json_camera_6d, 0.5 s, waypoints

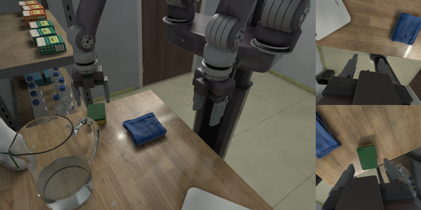R -229 -18 734, -3 79 62, -97 12 -20, 87. L 133 22 571, -3 78 62, -50 -55 67, 62. Camera 532, 3 -79 -62
{"right": {"position": [-0.229, -0.018, 0.734], "rotation": [0.233, 0.606, -0.760, -0.972, 0.118, -0.204], "gripper": 0.087}, "left": {"position": [0.133, 0.022, 0.571], "rotation": [-0.864, 0.294, -0.409, -0.502, -0.551, 0.666], "gripper": 0.062}}

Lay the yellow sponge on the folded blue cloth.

{"right": {"position": [-0.229, 0.019, 0.762], "rotation": [0.233, 0.606, -0.760, -0.972, 0.118, -0.204], "gripper": 0.087}, "left": {"position": [0.133, 0.022, 0.571], "rotation": [-0.864, 0.294, -0.409, -0.503, -0.551, 0.666], "gripper": 0.062}}
